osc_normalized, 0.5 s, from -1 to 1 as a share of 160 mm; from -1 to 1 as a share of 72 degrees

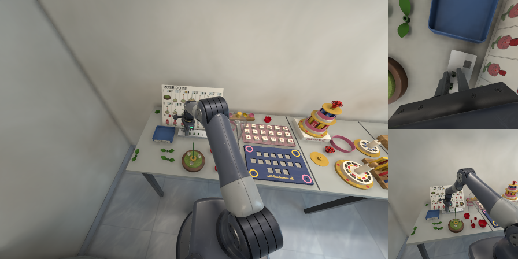R 597 280 36, -10 18 -98, 87 50 0, 19. Base. Head 6 50. Camera 18 162 779, 63 6 -77, 10 -100 0

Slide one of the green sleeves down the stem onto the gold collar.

[0.001, -0.002, -0.002, -0.002, 0.002, 0.000, 0.77, 0.000, 0.000, 0.000, 0.000, 0.000]
